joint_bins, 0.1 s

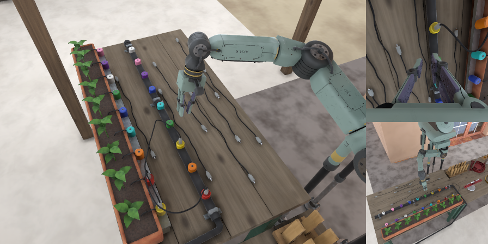R joints 95 108 -91 72 -61 84 -105, 613 -480 124, 24 11 -96, 97 -12 23, 21. Torso joints 610. Base. Camera 885 103 841, -26 -57 -78, -91 41 0

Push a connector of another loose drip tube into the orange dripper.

121 128 124 115 122 131 116 45 128 128 128 128
